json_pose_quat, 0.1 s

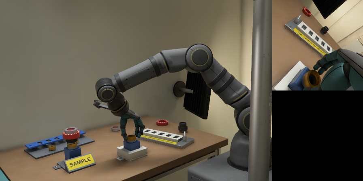R 369 265 75, 0 0 -100, 3 -100 0, 40, tips 13 13 104, 18 65 105, 3 65 105. Base. Camera -455 858 428, 78 -59 -18, -61 -79 -4
{"arm": {"position": [0.369, 0.265, 0.075], "rotation": [0.001, 1.000, 0.013, 0.001], "gripper": 0.040, "thumb": [0.013, 0.013, 0.104], "index": [0.018, 0.065, 0.105], "middle": [0.003, 0.065, 0.105]}, "base": [0.000, 0.000, 0.000]}

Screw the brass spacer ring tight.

{"arm": {"position": [0.370, 0.265, 0.075], "rotation": [0.001, 0.988, 0.156, 0.001], "middle": [0.003, 0.066, 0.105]}}
